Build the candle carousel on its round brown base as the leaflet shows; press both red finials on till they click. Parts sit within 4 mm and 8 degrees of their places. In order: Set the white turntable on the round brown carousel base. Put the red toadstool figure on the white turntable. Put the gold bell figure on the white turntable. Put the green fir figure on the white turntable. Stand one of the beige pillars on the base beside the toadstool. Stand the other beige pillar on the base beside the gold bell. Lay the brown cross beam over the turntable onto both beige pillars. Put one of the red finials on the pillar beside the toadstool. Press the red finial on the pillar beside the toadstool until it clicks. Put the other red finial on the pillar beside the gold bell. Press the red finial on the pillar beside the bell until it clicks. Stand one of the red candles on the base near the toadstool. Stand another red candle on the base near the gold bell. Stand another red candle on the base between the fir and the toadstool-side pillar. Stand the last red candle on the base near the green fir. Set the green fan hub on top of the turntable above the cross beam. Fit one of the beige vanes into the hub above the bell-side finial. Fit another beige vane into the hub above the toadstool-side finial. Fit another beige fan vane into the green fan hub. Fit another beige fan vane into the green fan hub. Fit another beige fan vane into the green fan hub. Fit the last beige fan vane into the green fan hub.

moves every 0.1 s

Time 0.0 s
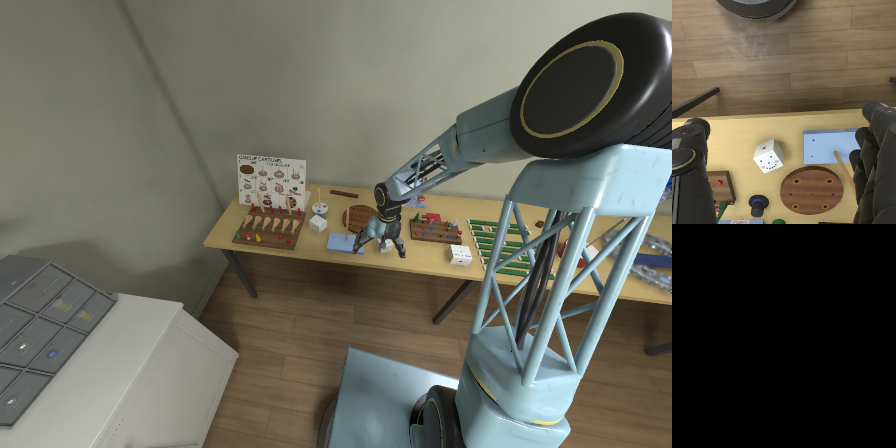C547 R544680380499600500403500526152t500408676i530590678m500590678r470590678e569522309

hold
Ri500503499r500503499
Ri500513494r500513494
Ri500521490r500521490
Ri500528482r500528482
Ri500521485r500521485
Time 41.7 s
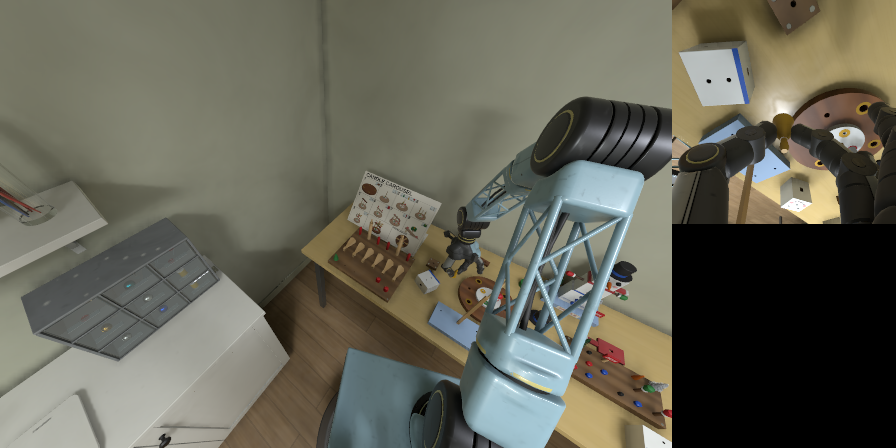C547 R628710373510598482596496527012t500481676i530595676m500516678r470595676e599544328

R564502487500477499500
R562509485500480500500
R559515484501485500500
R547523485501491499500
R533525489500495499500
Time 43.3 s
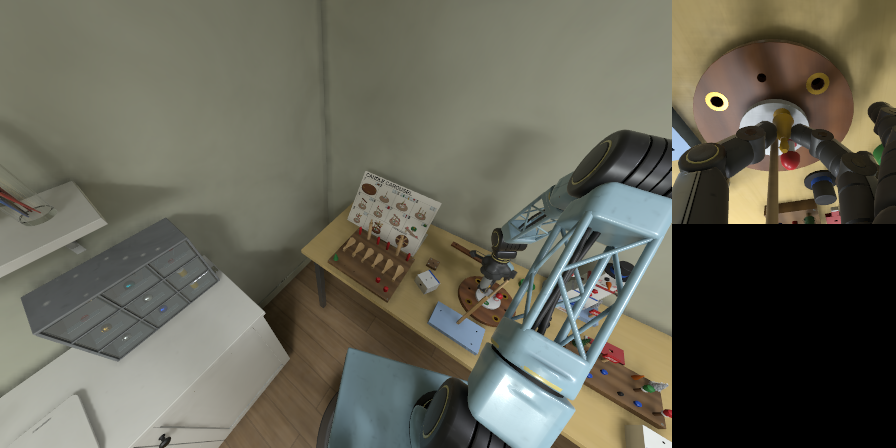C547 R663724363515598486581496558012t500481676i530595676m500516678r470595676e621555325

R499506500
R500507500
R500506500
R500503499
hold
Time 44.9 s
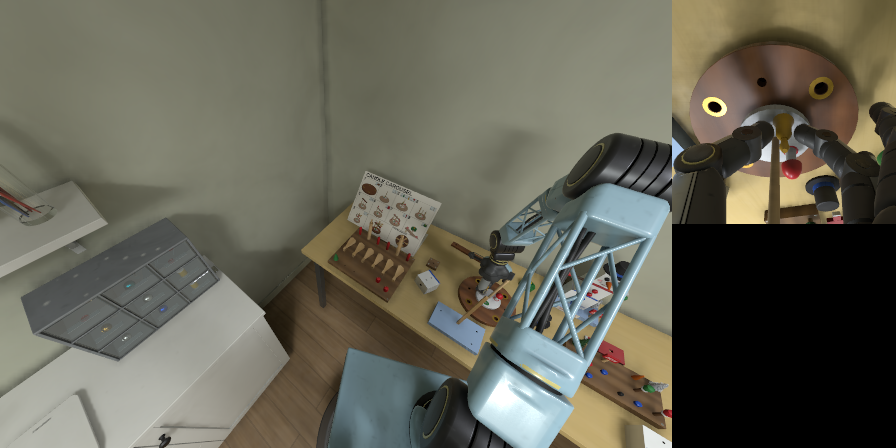C547 R663726363515598486581496558023t500476676i530599674m500522678r470599674e622557327

Ri500520488r500520488
Ri500519487r500519487
Ri500513490r500513490
R500498500i500509493
R498493502i500505496r500505496e500495496
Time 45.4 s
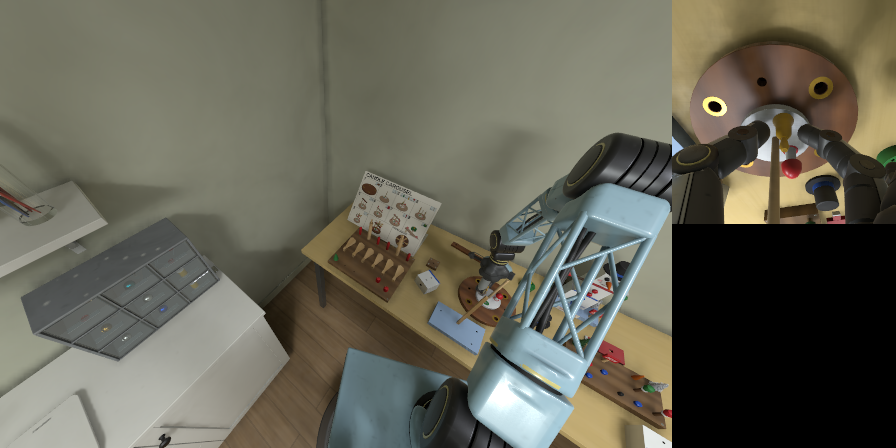C547 R663726363515598486581496558029t500473676i530623658m500525678r470622659e622557326

R496485504e497491493
R492475506i500501499e492484491
R487467508e486478489
R476467509e480476491
R463472508500499500500e474477493
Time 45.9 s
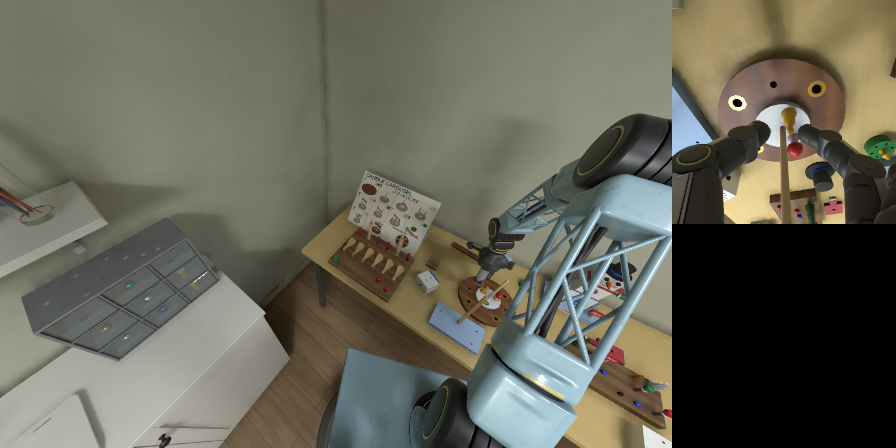C547 R655712367515598486581496558029t500473676i530624657m500525678r470624657e616548322

R449480506500497500500e469478497
R439486504500495500500
R436491502500494501500
R435495502500494501500
R435499501500493501500
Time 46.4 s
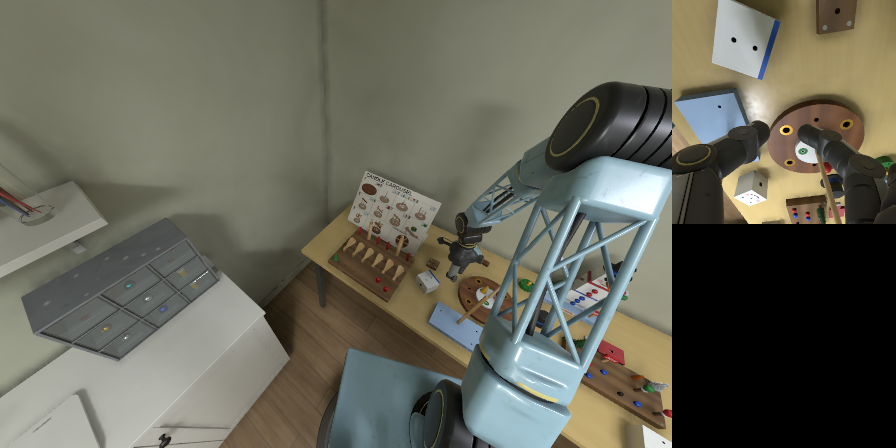C547 R623706368516598488576495565029t500473676i530624657m500525678r470624657e597538322

R434501501500492501500e468492504
R435501503501492501500
R436501504501493501500
R436501507500493501500
R435502510500493501500
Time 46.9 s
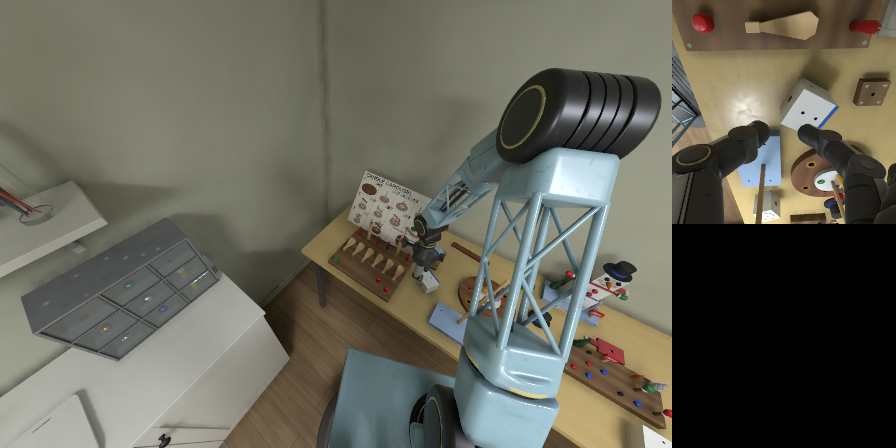C547 R589707370517598492566495575029t500473676i530624657m500525678r470624657e578535325

R436502512501492501500
R437502514501492502500e473503508
R438501518501492502500e476505509
R440501521501493501500e475508510
R439501523501493501500
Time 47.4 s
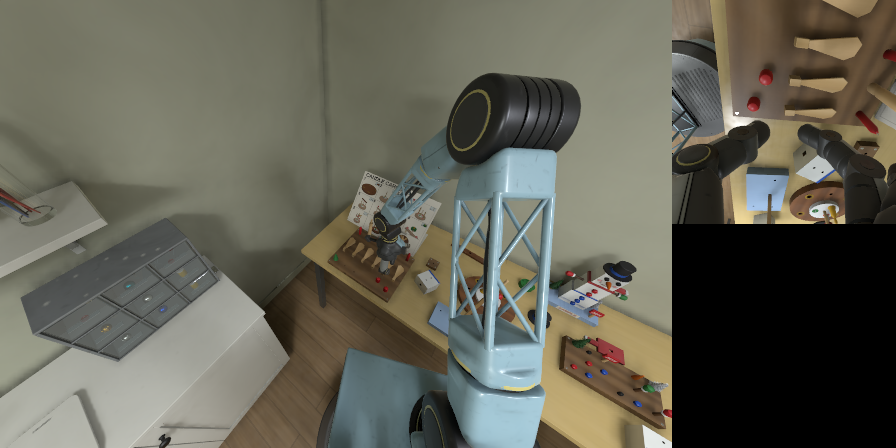C547 R556707379517599496555495584029t500473676i530624657m500525678r470624657e562537330

R440501524501493501500
R441501527501492501500
R442502529501492501500
R443503530500493501500e479518516
R444504530501494501500e480520516
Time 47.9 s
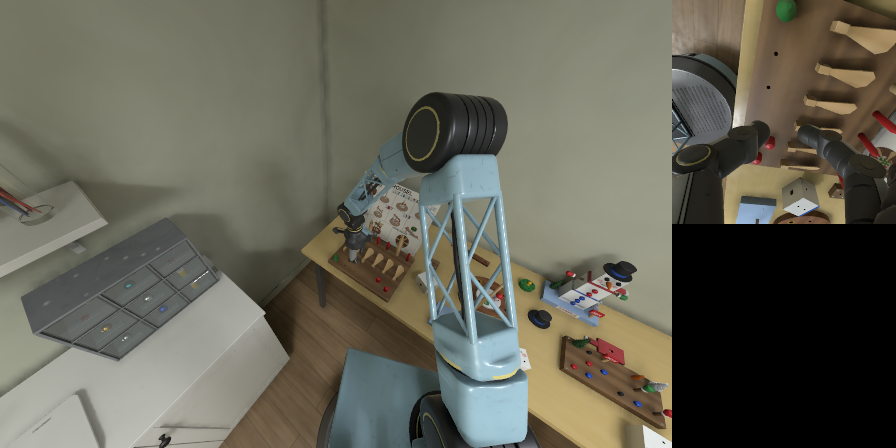C547 R525709394516599498543495590029t500473676i530624657m500525678r470624657e548544337

R445505529501495501500
R447507527501497501500
R457511522501498501500
R470513516
R485513508
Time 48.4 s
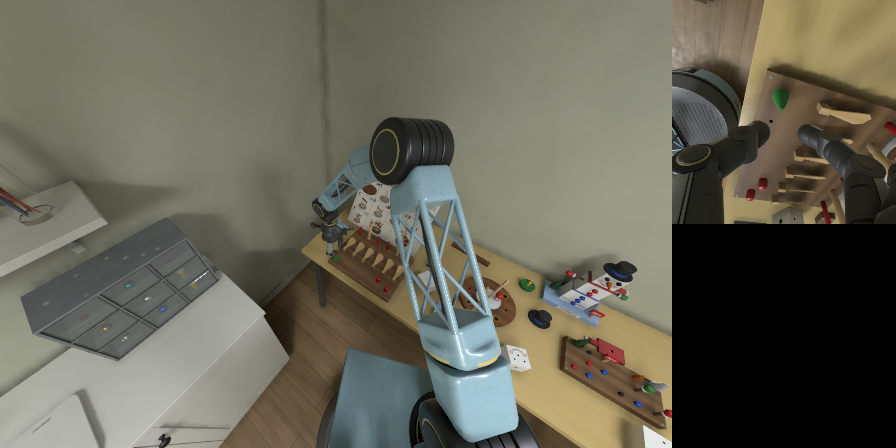C547 R503714406515599499539495592029t500473676i530624657m500525678r470624657e537556344

R495511503
R500508499
hold
hold
hold
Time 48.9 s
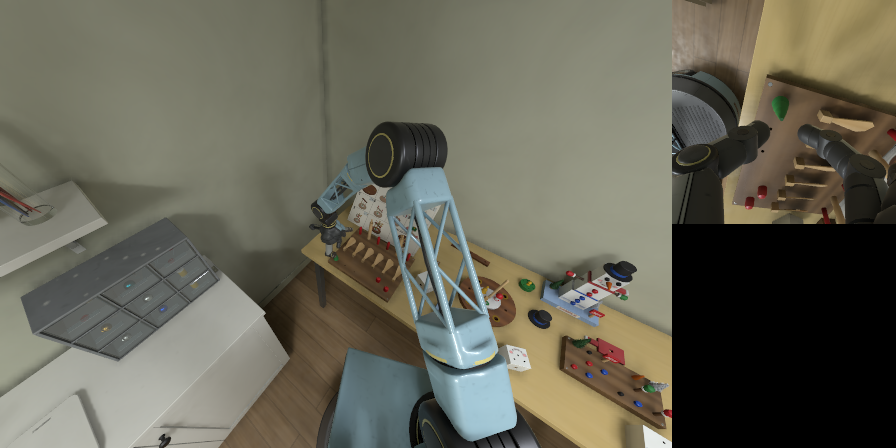C547 R502716406515599500539494592029t500473676i530624657m500525678r470624657e535559346

R500513500499500500500
R499526500498500499500
R499529500
R499521501
R500510499
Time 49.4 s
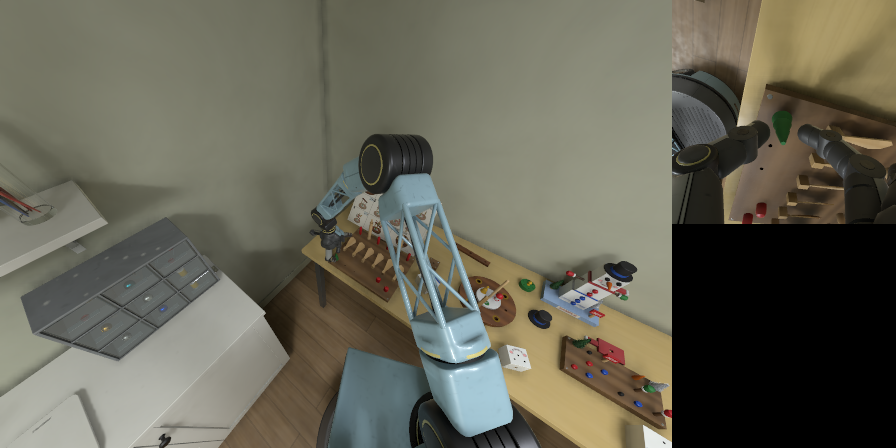C547 R502727406516599498539496592029t500473676i530624657m500525678r470624657e532566350

hold
hold
hold
R501500500
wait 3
Rt500503500m500496500
Rt500505500m500495500
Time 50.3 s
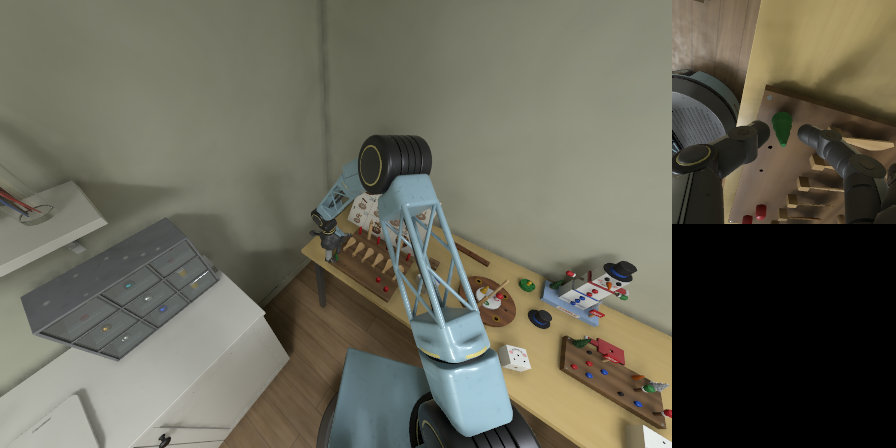C547 R502727406516599498539495592029t500473676i530624657m500525678r470624657e532567350

R501500500m500495500
Rt500505500m500495500
Rt500505500m500495500
Rt500505500m500495500
Rt500505500m500495500
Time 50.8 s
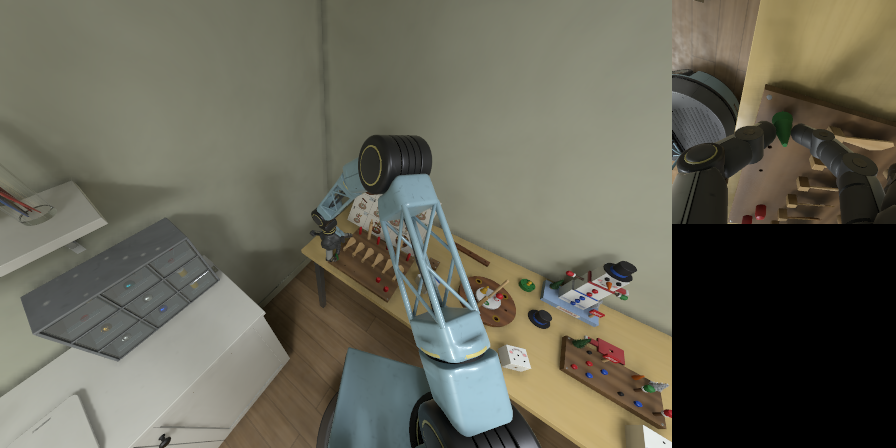C547 R502727406516599498539495592014t500480676i530624657m500517678r470624657e532567350

Rt500502500m500498500
Rt500503499i500499501m500494498r500499501
Rt500506497i500495505m500489495r500493506
Rt500509496i500493506m500484493
Ri500493506m500486494r500492506
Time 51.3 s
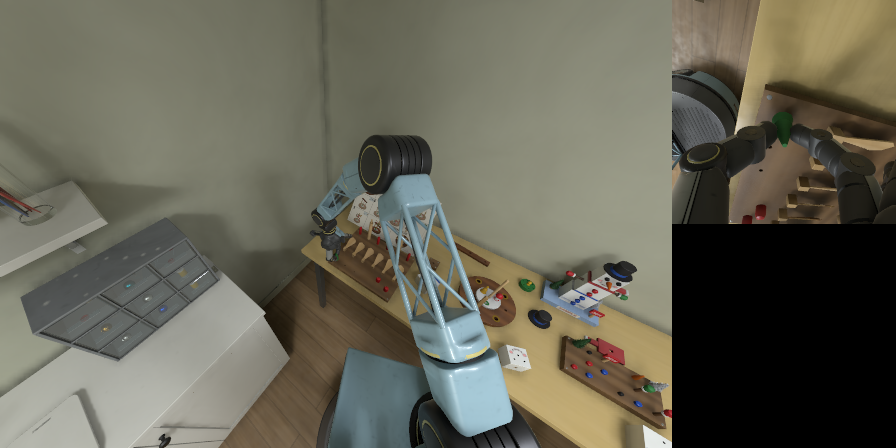C547 R502727406516599498539496592010t500482676i530621660m500515678r470620661e532567350

R500495500t500509496i500492506m500485494r500492506
R500485500t500509497i500492506r500492506e507491497
R500483499i500492506r500492505
R501490500i500492505r500492505
Ri500492505r500492505
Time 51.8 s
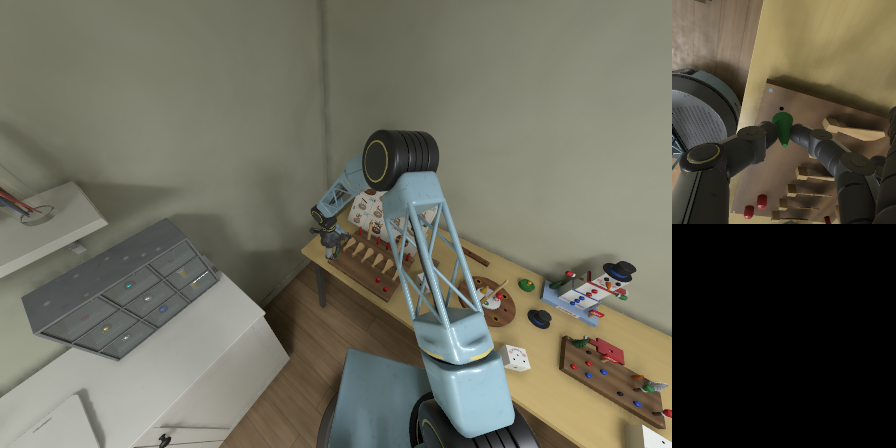C547 R502723406516599498539495592010t500482675i530610669m500515678r470608669e534564349

Ri500493505r500492505
Ri500492504r500492505
R500495499i500495502r500493503
R501489500i500500499
R506479498i500497501r500497501
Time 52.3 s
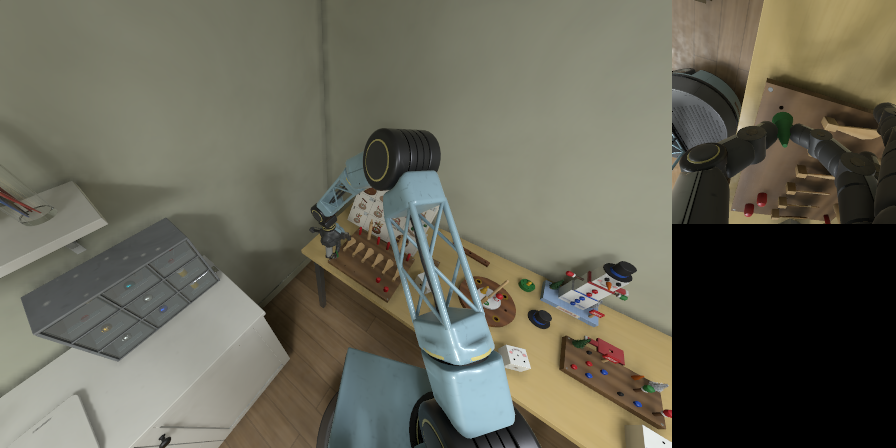C547 R502721406516599498539495592010t500482675i530600674m500515678r470597675e535562348

R514468495i500495502r500497501
R526464491500499500500
R541468485499497500500
R553476481499494500500
R559483479500491500500e538473480
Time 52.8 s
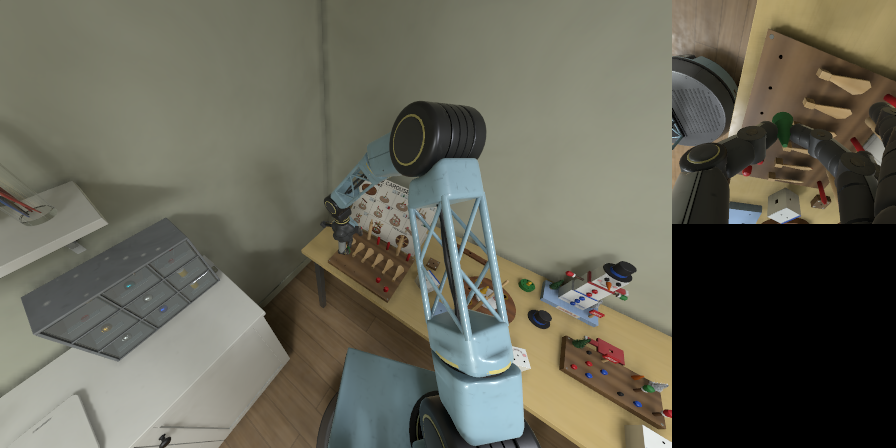C547 R518705400516599499534495594010t500482675i530596676m500515678r470595676e546547338

R560490478500487500500
R561495478500484500500
R561497478499482500500
R561496478499481500500
R561495478500481500500
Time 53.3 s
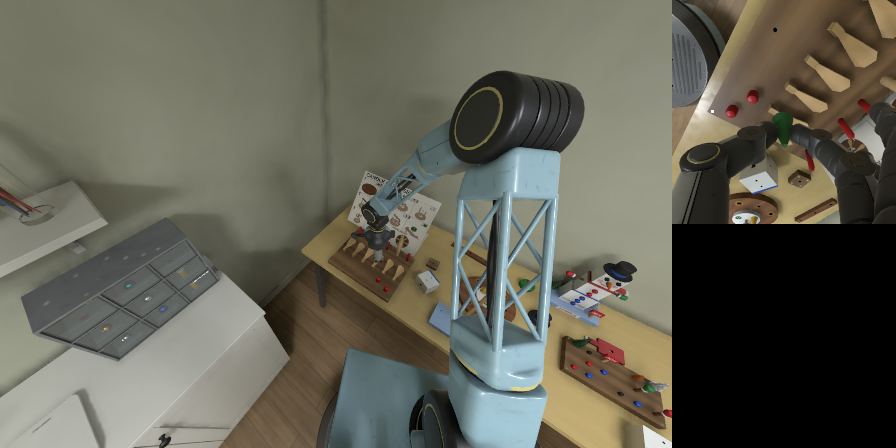C547 R547702390515599503509495599010t500482675i530596676m500515678r470594676e566536328

R560494479500481500500e540486478
R558493479500482500500e536487477
R556493480499482500500e523487477
R553493481499483500500e515487478
R550492482500484500500e515488478
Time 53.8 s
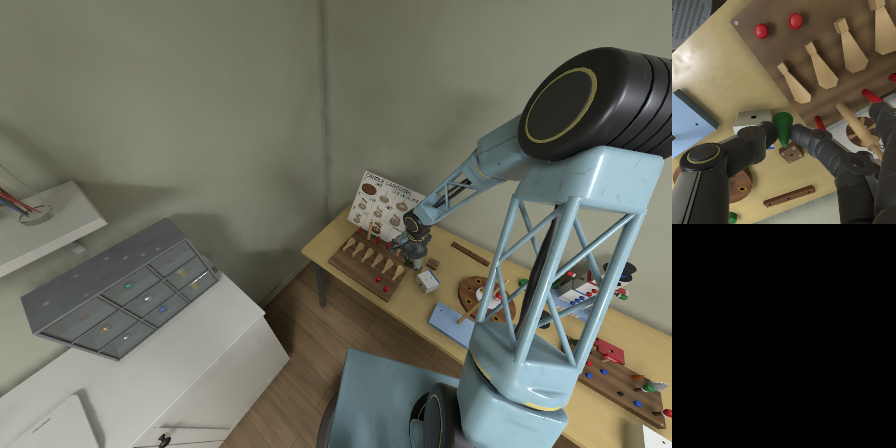C547 R580698378511599509472495596010t500482675i530596676m500515678r470594676e581529316

R550491482500484500500e517489479
R549490483500484500500e520491478
R547490483500485500500e522492478
R547490484500485500500e523494477
R547489483499485500500e523494477
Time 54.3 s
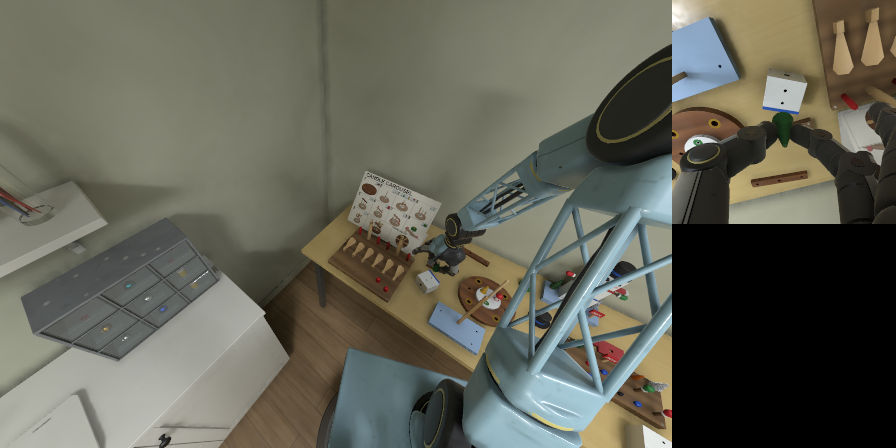C547 R606693369508599512446494584010t500482675i530596676m500515678r470594676e592524304

R546488483499485500500e522495476
R546488484500484500500e521496477
R547490483500484500500e521498479
R547493483499485500500e520500482
R548497483499485500500e521503487
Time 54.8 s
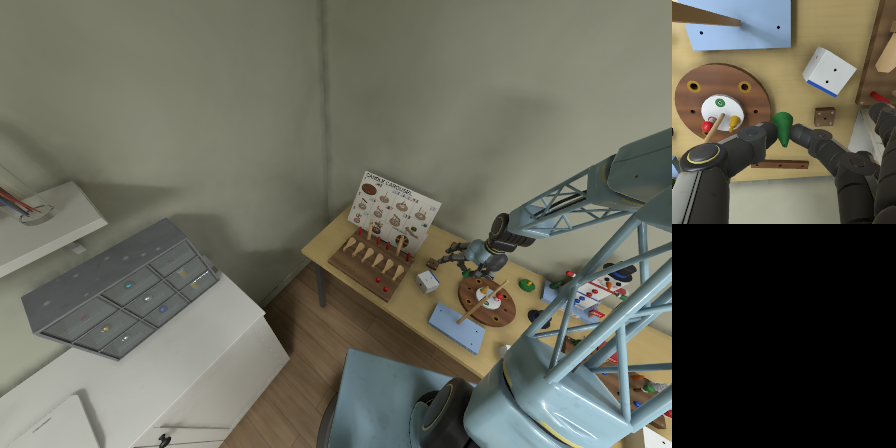C547 R630688361503599513425494566010t500482675i530596676m500515678r470594676e604523292

R549502483500485501500e522506493
R550510482500486501500e527511497
R549522483500488500500e536518498
R542535485500490499500e543526502
R532548488500493499500e544532509
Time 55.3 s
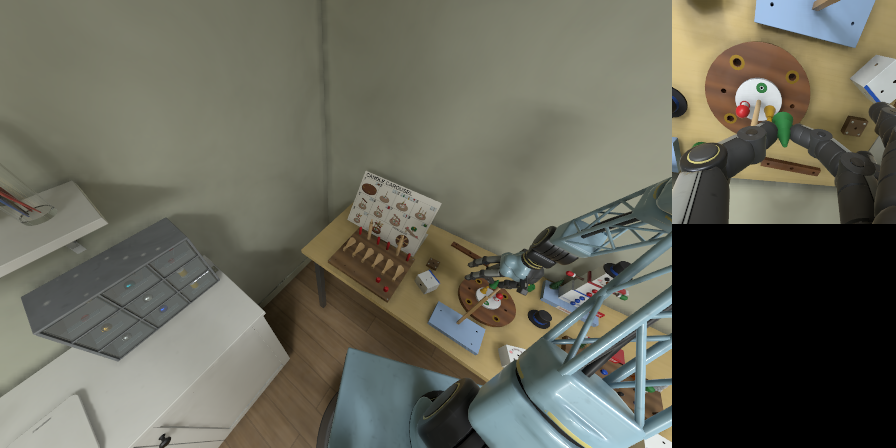C547 R655696352499599513412493547010t500482675i530596676m500515678r470594676e621530290

R521552493500496500500e539535515
R511548496e530532518
R504537499
R500525499
R499514500
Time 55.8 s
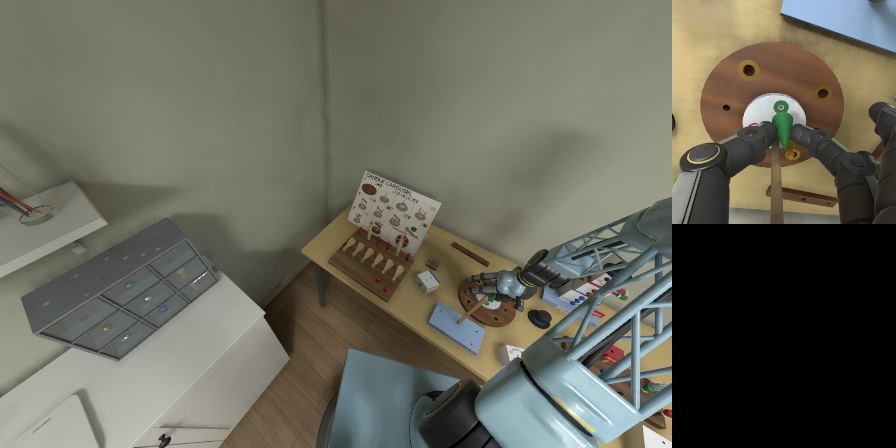C547 R661718350498599513410493543010t500482675i530596676m500515678r470594676e636545297

R500506500
R500501500
hold
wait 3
R499499500
hold
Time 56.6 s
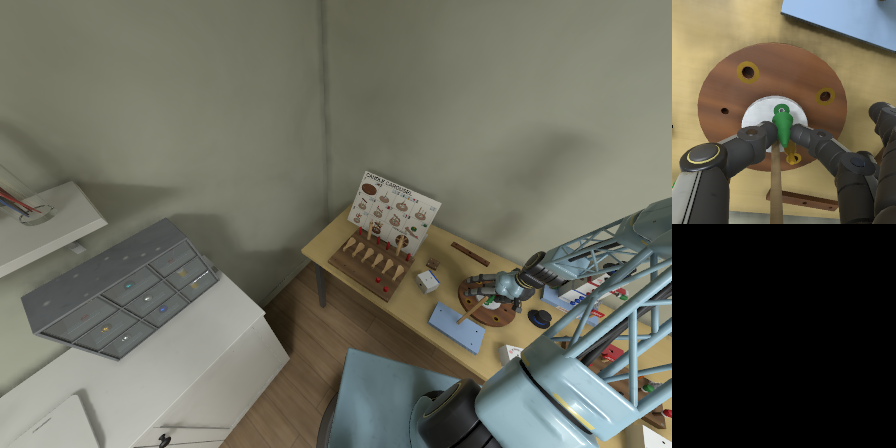C547 R661720350499599513410493543010t500482675i530596676m500515678r470594676e636546298

hold
hold
R500502499501500499500
R500505499502500498500
R499507499
R499508499
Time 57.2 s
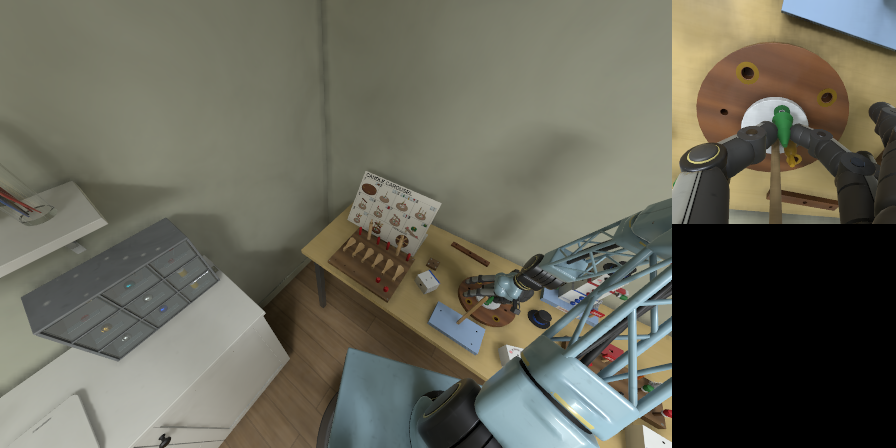C547 R661721349500599515410494543010t500482675i530596676m500515678r470594676e637547299

R500507500
R500506500
hold
hold
hold
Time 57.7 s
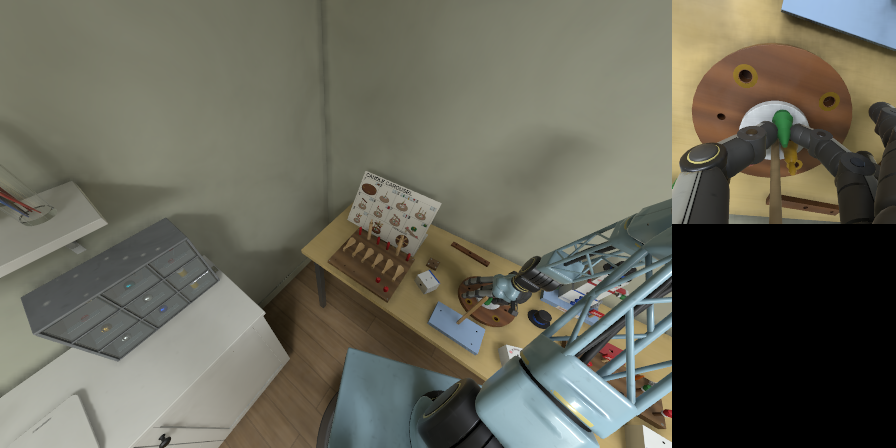C547 R661724349500599515410494543010t500482675i530596676m500515678r470594676e638549300

hold
Rt500508497i500499501m500488496
Rt500503499i500499500m500495498
Rt500499500i500500499m500501500
Ri500501500
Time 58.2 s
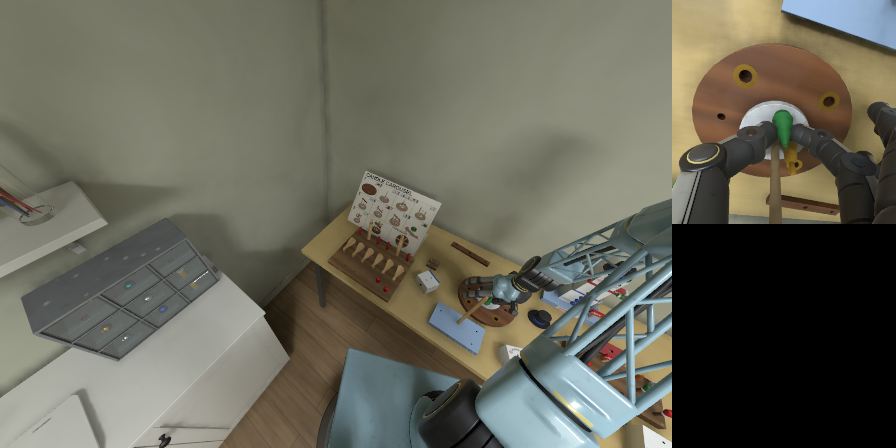C547 R661724349500599515410494543012t500481676i530595676m500517678r470594676e638549300

Rt500499500i500501500
Rt500499500m500500499
Rt500497500m500502500
Rt500494500i500507497m500506500r500507497
Rt500494500i500517491r500516492
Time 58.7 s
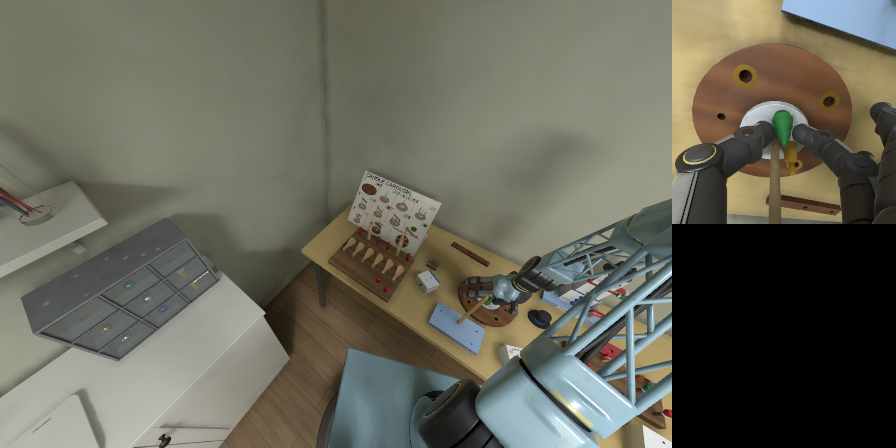C547 R661724349500599515410494543020t500477676i530599675m500520678r470597675e638549300

Rt500496500i500517490r500517491
R500499500i500516490r500516490
R500493500i500512491r500515489
R500486500i500511491r500513490
R500479500
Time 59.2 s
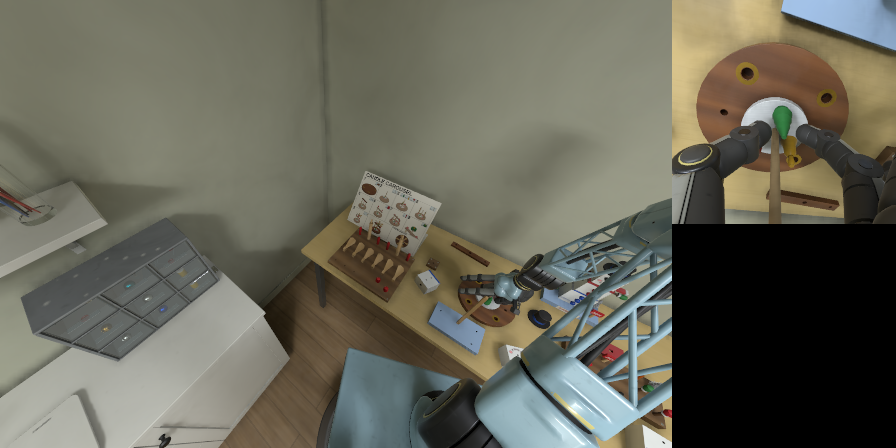C547 R661720349500599515410494543025t500474676i530621660m500523678r470622660e637547298

R500475500i500505496
R500481500r500502498
hold
hold
hold
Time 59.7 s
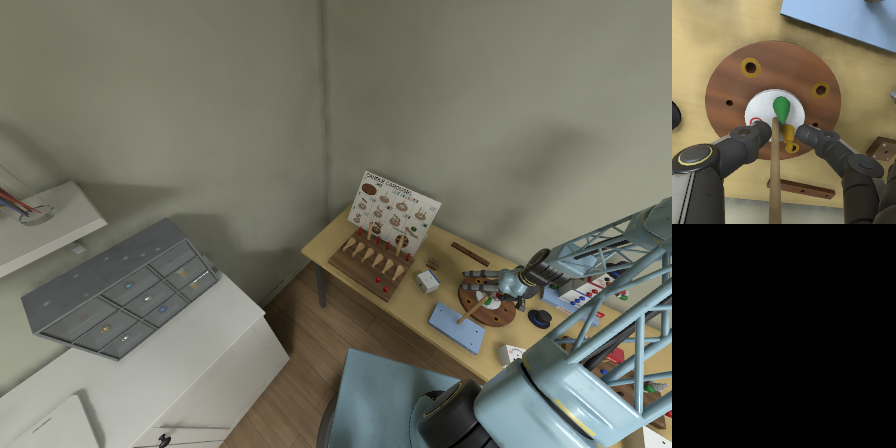C547 R661714349500599515410494543025t500474676i530625657m500523678r470624657e633542295

R500492499t500499500m500501500
R499483498t500497500m500503500
R496468500500501500500
R490457504499502500500
R480454512498504500500
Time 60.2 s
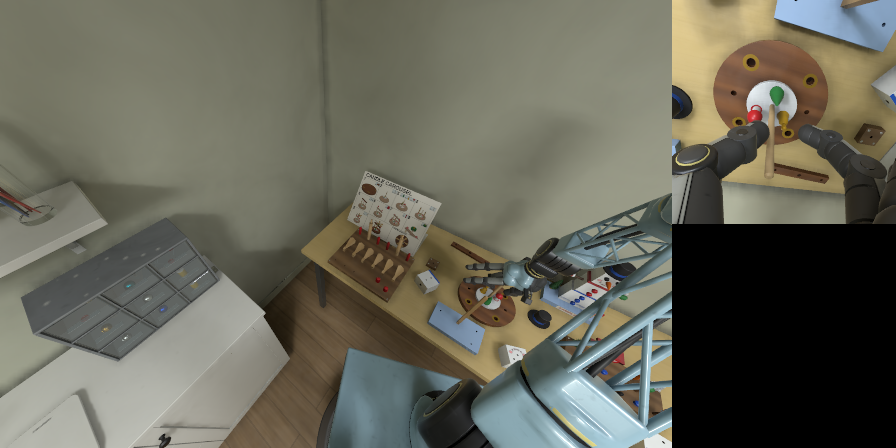C547 R658699350501599514411494545031t500472676i530625657m500526678r470625657e626534290

R470458521498506501500m500501500
R462468530498508501500e463482506
R457477534498508501500e469489511
R453487537497508501500e479496515
R452493539497508501500e483501519
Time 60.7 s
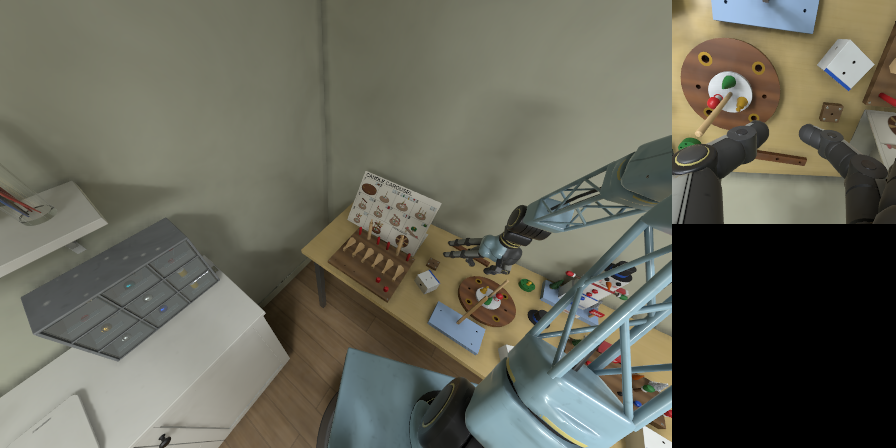C547 R639686365501599511418495556032t500472676i530625657m500527678r470625657e608525294

R452498540498509502500e481504525
R450500541498509502500
R449500541498509502500
R449501541498509502500
R449501541498509502500
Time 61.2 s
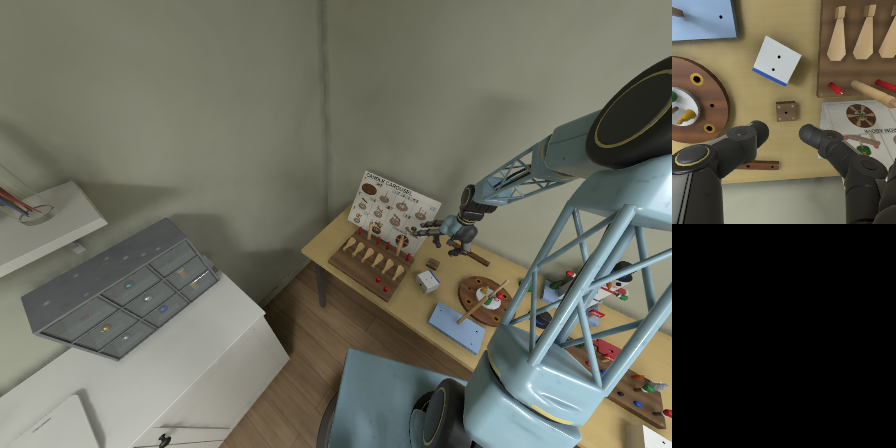C547 R610686388499600506430495571032t500472676i530625657m500527678r470625657e596528309

R449501541499508502500
R449501541499508502500
R450501540499508502500
R455506537499506501500
R463512531500503501500
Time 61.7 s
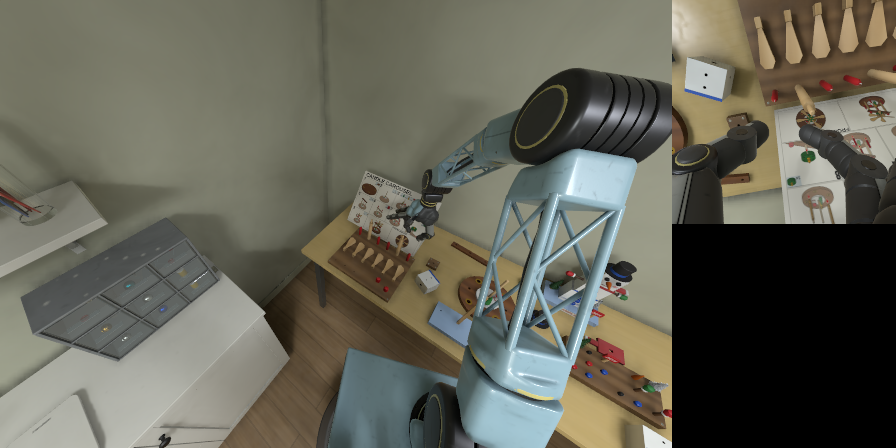C547 R585688408498600503440496580032t500472676i530625657m500527678r470625657e583535324

R476520520
R488527510
R496531504
R498533502
R499529500
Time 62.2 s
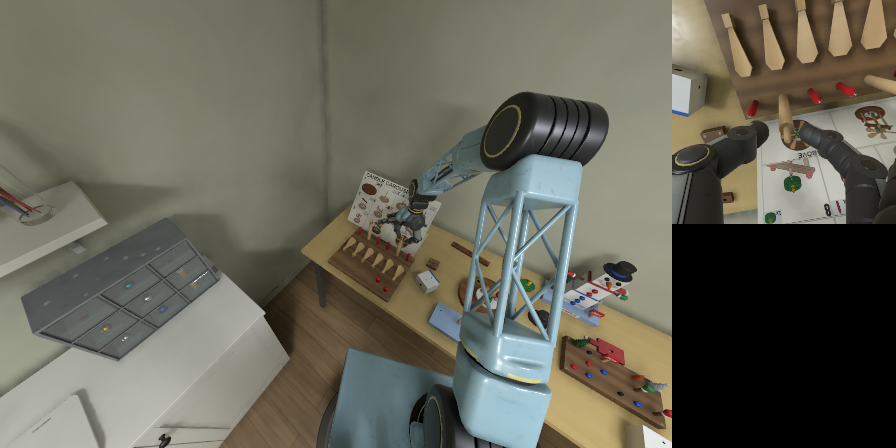C547 R579701413497600503440496580032t500472676i530625657m500527678r470625657e581544335

R499524500
R500518500
R500512500
R500506500
hold
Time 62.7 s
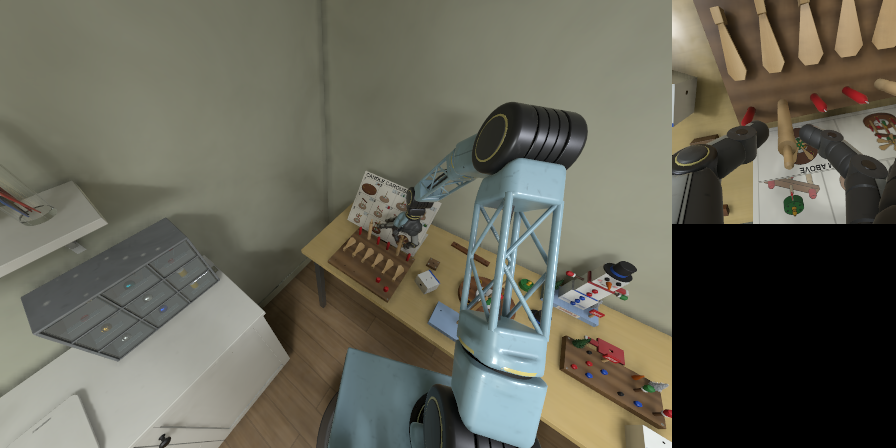C547 R579710413497600503440496580032t500472676i530625657m500527678r470625657e582549339

hold
R500506501
R500511503500501499500
R500509503
hold
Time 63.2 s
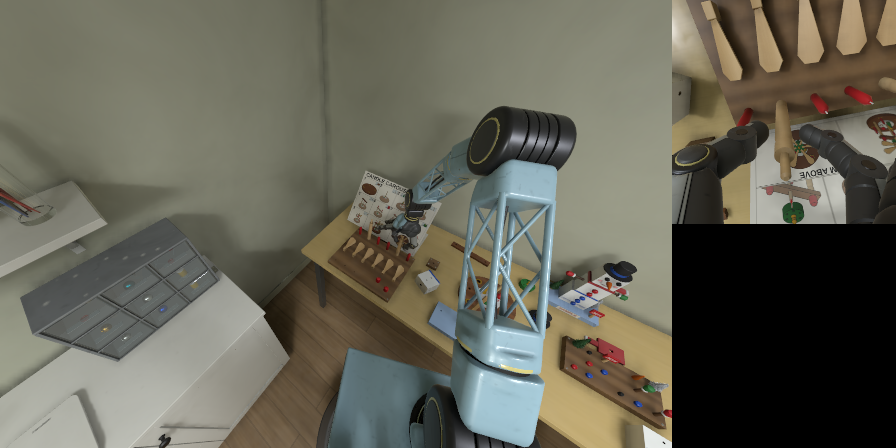C547 R579713414498600503440496580032t500472676i530625657m500527678r470625657e581552341

hold
hold
hold
Rt500503500m500496500
Rt500505500m500495500
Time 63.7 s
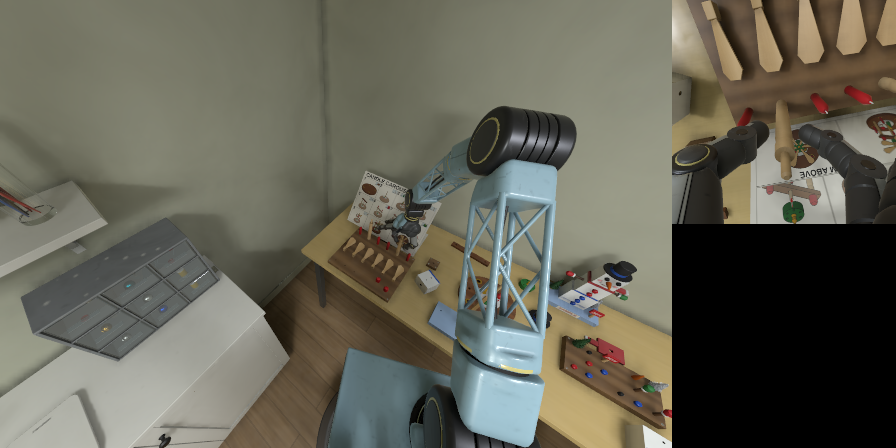C547 R579713414498600504440496580029t500473676i530625657m500525678r470625657e581552341

Rm500495500
Rt500505500m500495500
Rt500505500m500495500
Rt500505500m500495500
Rt500505500m500495500
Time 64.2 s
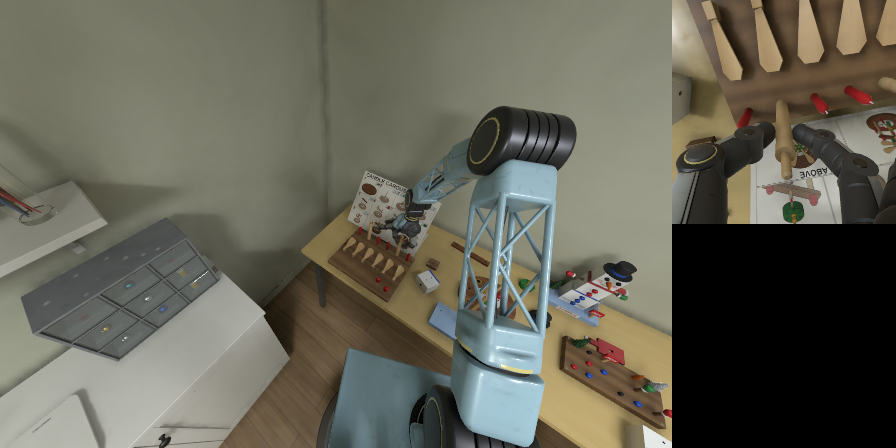C547 R579713414498600504440496580016t500479676i530625657m500518678r470625657e581552341

Rt500505500m500495500
Rt500503499m500495498r500499501
Rt500507497i500497503m500486494r500494505
Rt500512494i500492506m500479490r500493506
Rt500513494i500492507m500479490r500492506
R500494500t500514494i500492506m500478490r500492506
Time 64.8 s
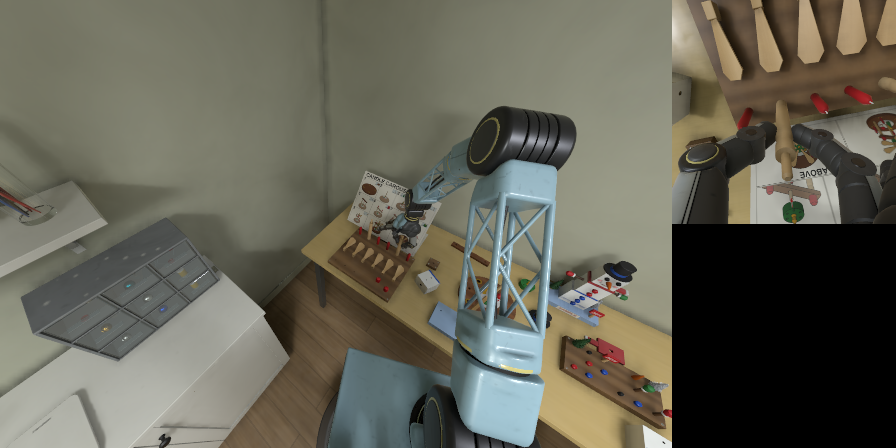C547 R579713414498600504440496580012t500481675i530618662m500516678r470618662e581552341

R500483500i500492506m500478491r500492506
R500481499i500492506r500492505
R500489499i500492505r500492505
Ri500492505r500492505
Rr500492505
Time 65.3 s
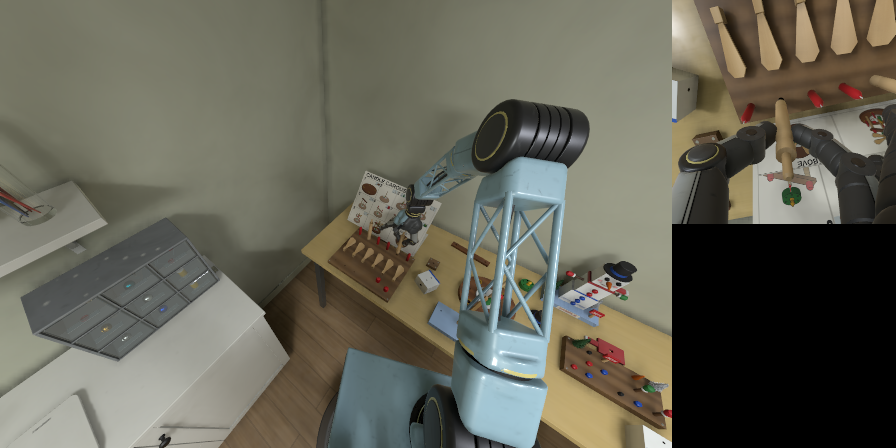C547 R579707414498600504440496580011t500481675i530606671m500516678r470606671e580548338

Ri500494503r500492505
R500495499i500495503r500491504
R501488499
R504478495i500495502r500495502
R510469487500501500500i500497501
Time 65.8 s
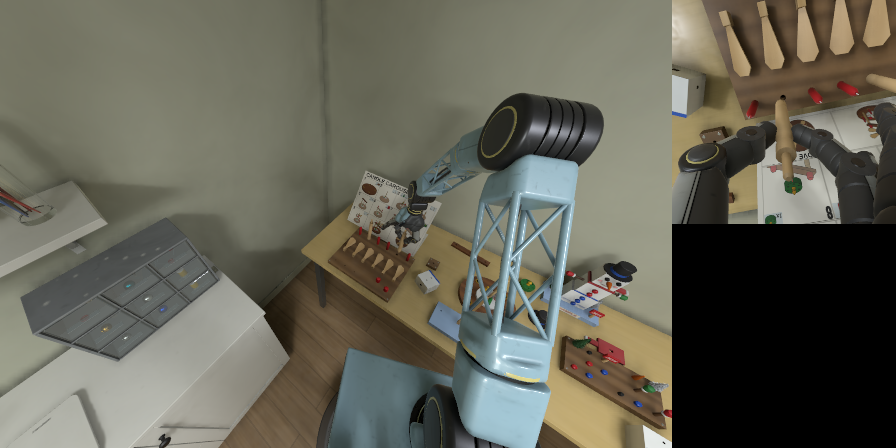C547 R580701412498600504441496580011t500481675i530599675m500516678r470595676e581545335

R519466476500503500500
R528470464500504501500i500497501
R536479455500506501500
R540487450500508501500
R543493450500509500500
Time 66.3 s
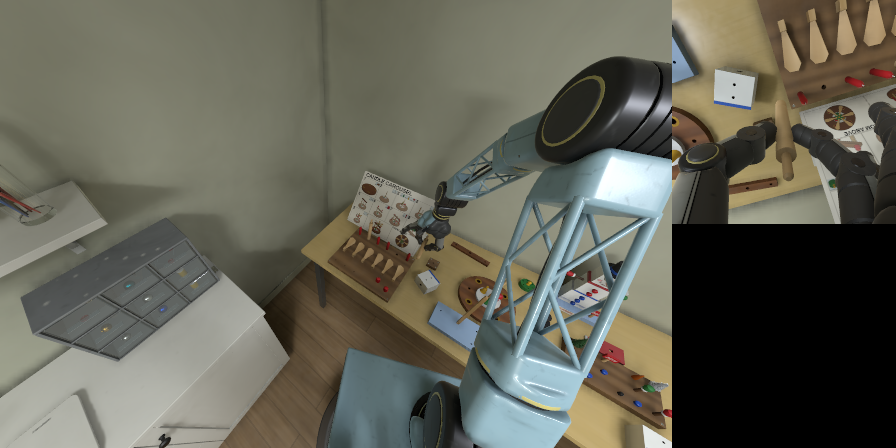C547 R597689391498600505450494586011t500481675i530595676m500516678r470595676e587531317

R545496452499509500500
R548497455499509500500
R552496458500510500500
R554496460500510500500
R556496463499510500500
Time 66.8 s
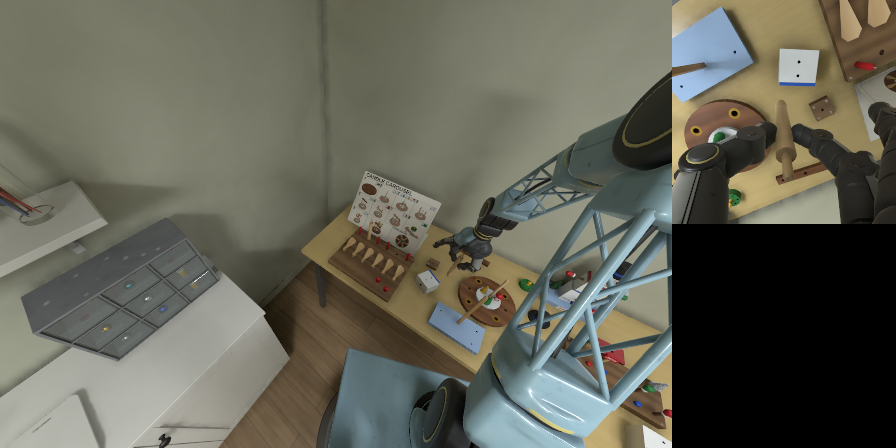C547 R624687369498600506465494594011t500481675i530595676m500516678r470595676e597525303

R557497466499509500500
R558496469500509500500
R559496470500510500500
R560498471500510500500
R560503472500509500500
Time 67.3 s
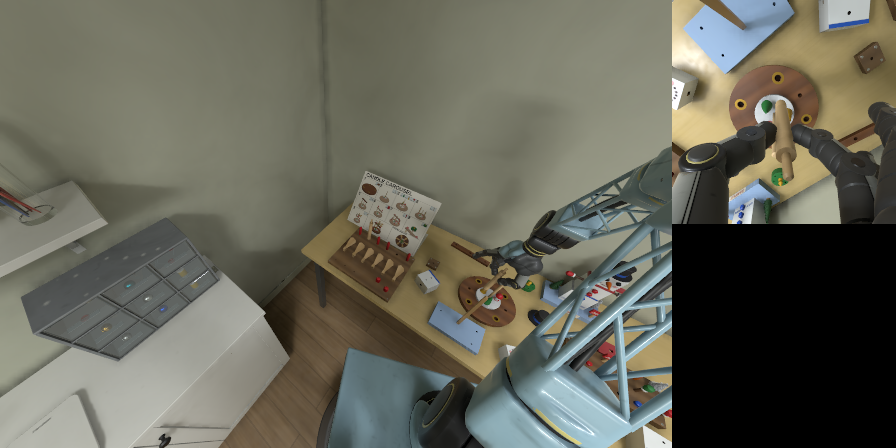C547 R655686353499600506482493598011t500481675i530595676m500516678r470595676e609525293

R559509473500509500500
R555517476500508499500
R546527481500506499500
R534535487500504499500
R521539493
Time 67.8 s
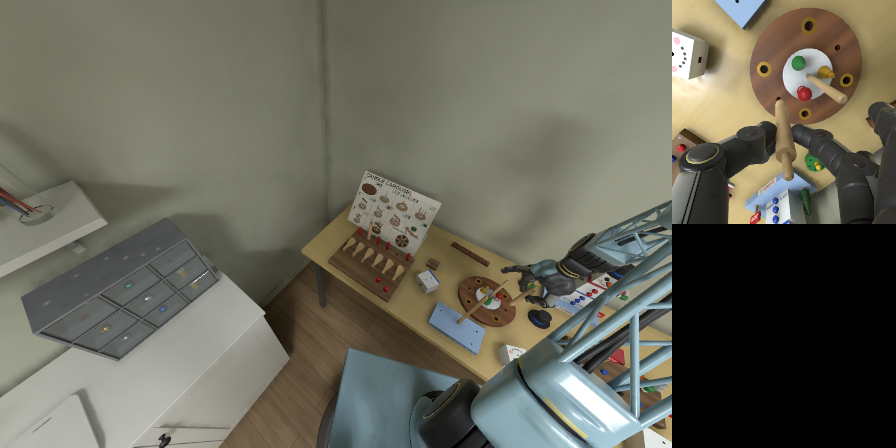C547 R678696343499600507493493600011t500481675i530595676m500516678r470595676e626535292

R510534498500501499500
R502524501
R499513501
hold
hold
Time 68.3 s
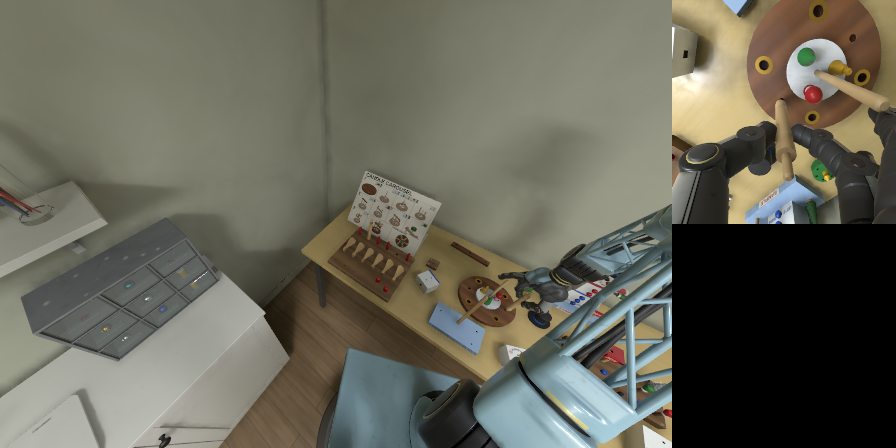C547 R680708342500600506494494600011t500481675i530595676m500516678r470595676e633542296

hold
R499502502
R499504503
R500506502
R500507500
R500507500
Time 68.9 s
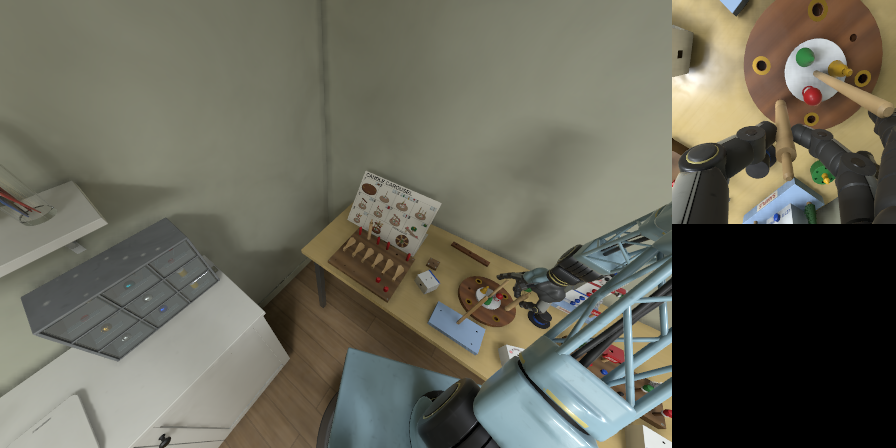C547 R680710343500600506494494600011t500481675i530595676m500516678r470595676e634543297

R500507500
R500506500
R500505500
R500503500
hold
